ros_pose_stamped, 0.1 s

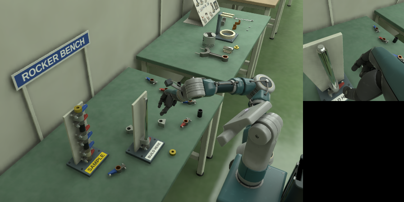R 488 -266 1000, 36 36 -86, 63 -77 -6, 24, tips 16 20 124, 15 74 125, 7 44 74, -10 40 66, -22 39 59. Base. Camera 40 595 1825, 39 -68 -63, -87 -50 0
pose: {position: {x: 0.4879, y: -0.2661, z: 0.9996}, orientation: {x: -0.912, y: -0.317, z: -0.236, w: 0.113}}
gripper: {position: 0.0242}
thumb: {thumb_x: 0.0155, thumb_y: 0.0196, thumb_z: 0.1242}
index: {index_x: 0.0151, index_y: 0.0736, index_z: 0.1254}
middle: {middle_x: 0.0066, middle_y: 0.0439, middle_z: 0.0742}
ring: {ring_x: -0.0096, ring_y: 0.0401, ring_z: 0.0662}
little: {little_x: -0.0216, little_y: 0.0391, little_z: 0.0595}
base: {forward: 0.0000, left: 0.0000, turn_left: 0.000}

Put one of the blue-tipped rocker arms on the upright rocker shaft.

pose: {position: {x: 0.4881, y: -0.2666, z: 0.9994}, orientation: {x: -0.912, y: -0.317, z: -0.236, w: 0.113}}
gripper: {position: 0.0241}
thumb: {thumb_x: 0.0155, thumb_y: 0.0188, thumb_z: 0.1242}
index: {index_x: 0.0150, index_y: 0.0734, index_z: 0.1254}
middle: {middle_x: 0.0066, middle_y: 0.0438, middle_z: 0.0736}
ring: {ring_x: -0.0097, ring_y: 0.0399, ring_z: 0.0655}
little: {little_x: -0.0213, little_y: 0.0394, little_z: 0.0593}
base: {forward: 0.0163, left: -0.0417, turn_left: 0.000}
